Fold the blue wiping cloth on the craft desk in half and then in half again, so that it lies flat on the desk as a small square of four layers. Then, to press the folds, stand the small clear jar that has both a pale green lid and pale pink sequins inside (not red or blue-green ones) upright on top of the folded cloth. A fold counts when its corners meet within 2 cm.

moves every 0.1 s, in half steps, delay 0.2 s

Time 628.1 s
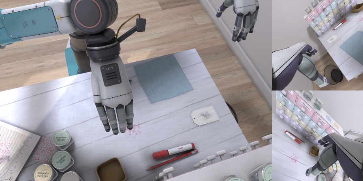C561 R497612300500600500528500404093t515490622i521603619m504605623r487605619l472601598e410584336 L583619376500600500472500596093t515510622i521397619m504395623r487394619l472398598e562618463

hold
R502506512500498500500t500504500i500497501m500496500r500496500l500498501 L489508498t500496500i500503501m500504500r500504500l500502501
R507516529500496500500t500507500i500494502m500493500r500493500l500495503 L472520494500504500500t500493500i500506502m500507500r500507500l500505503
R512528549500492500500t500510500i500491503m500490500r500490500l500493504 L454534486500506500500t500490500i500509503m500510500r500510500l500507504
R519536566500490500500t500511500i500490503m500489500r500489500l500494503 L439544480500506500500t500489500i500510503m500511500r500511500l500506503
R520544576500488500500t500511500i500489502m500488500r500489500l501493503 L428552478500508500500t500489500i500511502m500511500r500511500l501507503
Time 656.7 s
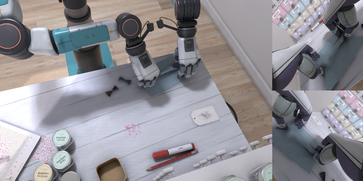C561 R519659346500600499559499420000t516540622i522553620m504550623r487548619l472550606e423612349 L549659359500600500482501598040t517480621i521425623m504425622r487425619l472424607e546637461

Lt499505500i500502500r500501500l500501500
Lt501483499i500509499m500504499r500503500l500503501
Lt502469496i500515498m500507499
L500500500t502467494i500515497m500507498
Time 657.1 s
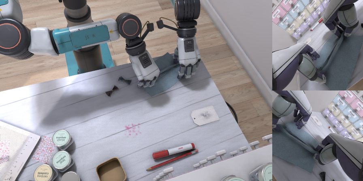C561 R519659346500600499559499420000t516540622i522553620m504550623r487548619l472550606e423612349 L549659359500600500482500598054t515493621i521425623m504424622r487425619l472424607e546637461

L500492500t502477494i500512498m500507499r500503500l500503500
L500484500t501488496i500508498m500506499r500505500l500505500
L500478500t500497500i500506500m500508500r500508500l500508500
L500480500t499504503i500502501r500510500l500509500
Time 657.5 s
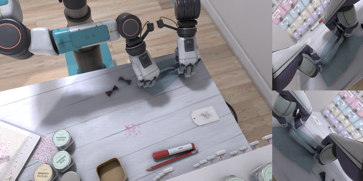C561 R519659346500600499559499420000t516540622i522553620m504550623r487548619l472550606e423612349 L549658359500600500482500598008t517460616i521442620m504432621r487429619l472427608e546637461

Lt499508504i500501501m500504501r500509500l500509500
L500498500501500502500t499508503m500502501r500508500l500508500
Lt499507503i500499501r500506500l500506500
Lt499505502m500501501
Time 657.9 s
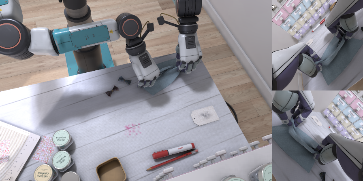C561 R519659346500600499559499420000t516540622i522553620m504550623r487548619l472550606e423612349 L549655359500600500482500598007t516464618i521444621m504439621r487440619l472438608e547636460

Lt499504502r500503500l500502500
Lt500501501i500501500m500502501r500503500l500503500
Lr500503500l500503499
Lm500503500r500503500l500503499
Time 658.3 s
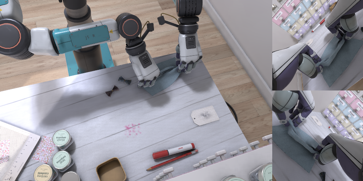C561 R519659346500600499559499420000t516540622i522553620m504550623r487548619l472550606e423612349 L549655359500600500482500598014t515470621i521443622m504440622r487445619l472443608e547636460

Li500501500r500503500l500502500
Lr500501500
Lt500504501i500494501m500494501r500493501l499493501
Lt500511501i500483502m500488501r500481502l498484501
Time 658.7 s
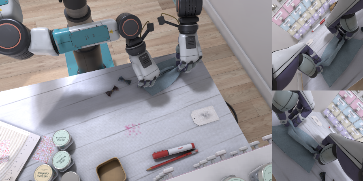C561 R519659346500600499559499420000t516540622i522553620m504550623r487548619l472550606e423612349 L549655359500600500482500598011t515470621i521444621m504443622r487449619l472446607e547636460

Lt500515501i500479502m500478501r500473500l500475500
Li500485501m500483500r500477500l501482499
Li500490499m500489499r501488498
Li500494499m500496499r500496499l501494499
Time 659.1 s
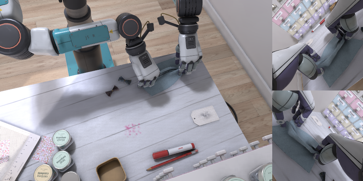C561 R519659346500600499559499420000t516540622i522553620m504550623r487548619l472550606e423612349 L549655359500600500482500598043t515482622i521425624m504424624r487424620l471424608e547636460

Li500497499
hold
hold
L500496500
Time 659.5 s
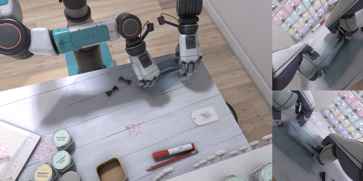C561 R519659346500600499559499420000t516540622i522553620m504550623r487548619l472550606e423612349 L549655359500600500482500598050t515485622i521420623m504420623r487420619l472418606e547636460

L501484497
L503470497
L505464492
L506464489
L508468488
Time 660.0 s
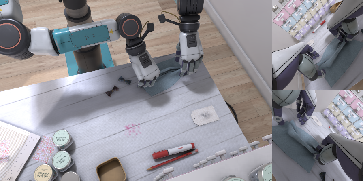C561 R519659346500600499559499420000t516540622i522553620m504550623r487548619l472550606e423612349 L550651359500600500482500598050t515485622i521421623m504420623r487420619l472418606e549634458

L507476491
L502486495
hold
hold
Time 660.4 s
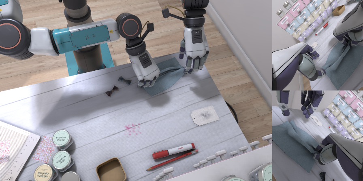C561 R519659346500600499559499420000t516540622i522553620m504550623r487548619l472550606e423612349 L551645357500600500482500598050t515485622i521421623m504420623r487420619l472418606e552633454

L500502500500502500500t500498499i500501500
L492508501500514500500t500495499i500504500m500504500r500504500l501504501
L484514504500526500500i500505500m500505500r500505500l501505501
L481516507500534500500
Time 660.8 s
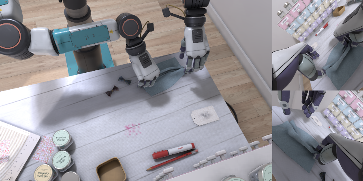C561 R519659346500600499559499420000t516540622i522553620m504550623r487548619l472550606e423612349 L551645356500600500483500598050t515485622i521421623m504420623r487420619l472418606e552632454

L481518507500536500500
L482522505500528500500m500501500
L486526503498518501500t500501500
L491530504500510500500t500492499i500505500m500503500
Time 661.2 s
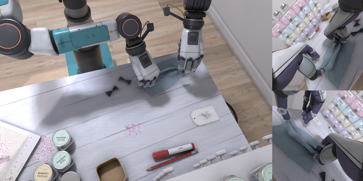C561 R519659346500600499559499420000t516540622i522553620m504550623r487548619l472550606e423612349 L547649358500600500506500600041t516481622i521425623m504425623r487425619l473423607e553631457

L494530502t499499500i500500501m500501500
L498526501t500494499i500502500m500502500
L500522500t500503501i500498500m500499500
L500514500
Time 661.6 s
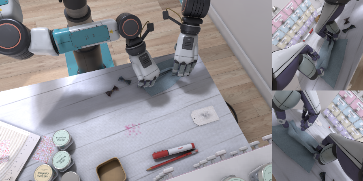C561 R519659346500600499559499420000t516540622i522553620m504550623r487548619l472550606e423612349 L545655358500600500515500599034t515477621i521428623m504427623r487425619l473423607e552631459

Li500498500
Lm500499500
hold
hold
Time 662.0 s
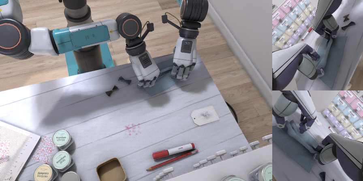C561 R519659346500600499559499420000t516540622i522553620m504550623r487548619l472550606e423612349 L545658358500600500515500599039t515479622i521426623m504425623r487425619l473423607e551632460

L498500501
L498504501
L500506500
L502506499
L500506500
L500506500
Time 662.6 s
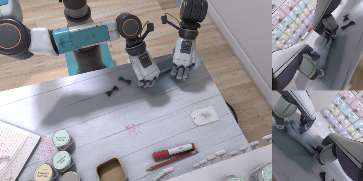C561 R519659346500600499559499420000t516540622i522553620m504550623r487548619l472550606e423612349 L545659358500600500515500599039t515479622i521426623m504425623r487425619l473423607e551633460

L500508500
Lt500502500i500498500m500498500r500498500l500498500
L499508498t499504500i500496500m500495500r500497500l500497499
L500506496t499503500i500498500m500496501r500498500l500498500
L500506496t500506500i500496500m500493501r500496500l500496499
L500506496t500504500i500498500r500498500l500498500
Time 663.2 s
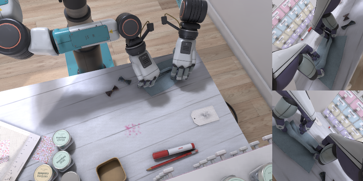C561 R519659346500600499559499420000t516540622i522553620m504550623r487548619l472550606e423612349 L545659358500600500515500599041t515481622i521424623m504425622r487423619l473422607e551633460

L500506496t500507500i500495500m501491500r500495500l500495499
L500506496500500500500i500497500r500497500l500498499
L500506496t499508500i500495500m500489500r500494500l500495499
L502506495t499507500r500496500
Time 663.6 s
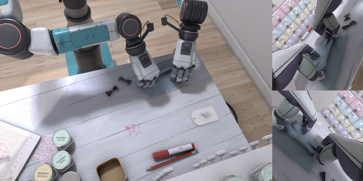C561 R519659346500600499559499420000t516540622i522553620m504550623r487548619l472550606e423612349 L545659357500600500515500599052t515486621i521420623m504419623r487419619l473418606e551633459

L502506495t499510500i500494500m500490500r500494500l500495499
L500504496t499509501i500495500m500492500l500496499
L500506496t499511500i500494499m500491500r500494500l500494498
L500506496t499510500i500495499m500493500r500494500
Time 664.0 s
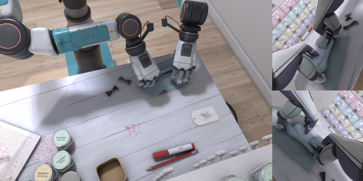C561 R519659346500600499559499420000t516540622i522553620m504550623r487548619l472550606e423612349 L545659355500600500515500599065t515492621i521415623m504410623r487414619l473414605e551633457

L500506496t499510499i500495499m500499500r500494500l499495498
L500504496t500509499i500495499r500495500l499496498
L500504496t500508499i500495499m500501500r500495500l500496498
L502504495t500503500i500496499m499499500r501496500l500497498
